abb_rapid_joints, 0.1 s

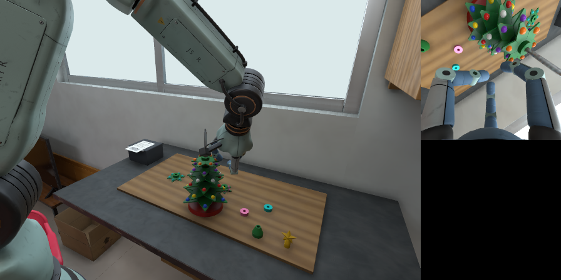R joints 30 12 114 48 49 -107, 451 -120 193, 37 36 -85, 62 59 52, 30, tips 0 -12 132, 25 14 146, -25 14 146. Torso joints 278. Base. Camera -35 -435 482, 73 58 -36, 62 -78 0
MoveAbsJ [30.3,12.3,113.9,48.0,48.8,-106.7], vmax, fine, tool0;
g_MoveTo 29.7;
Set_thumb [0.0,-11.9,132.4];
Set_index [24.6,13.6,146.5];
Set_middle [-24.7,14.1,146.4];
Set_torso [277.7];
Set_base [0.0,0.0,0.0];

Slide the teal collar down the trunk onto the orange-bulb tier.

MoveAbsJ [31.4,20.5,106.3,47.9,49.8,-109.1], vmax, fine, tool0;
g_MoveTo 29.9;
Set_thumb [0.0,-12.0,132.4];
Set_index [24.5,13.6,146.5];
Set_middle [-24.8,14.2,146.3];
Set_base [-0.2,0.1,0.0];
